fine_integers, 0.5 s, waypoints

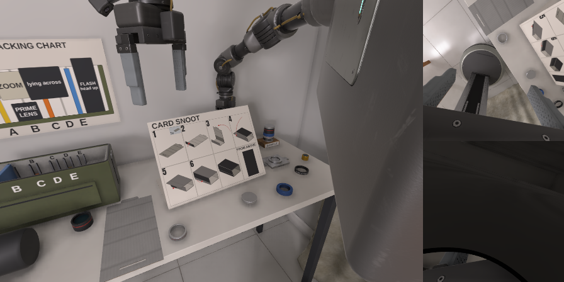R 484 -655 146, 0 0 -100, -23 -97 0, 63. L 383 -49 426, 0 0 -100, 0 -100 0, 110. Base. Camera 160 239 492, 37 -82 -43, -91 -40 -3
48373,-65478,14617,31187,-3679,7,6267,38333,-4937,42555,-31408,-7,-6,11000,0,0,0

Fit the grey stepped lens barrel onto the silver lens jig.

48385,-65428,9297,31157,-4111,15,6267,38408,-4944,42516,-31406,-7,44,11000,-13,-1,-3
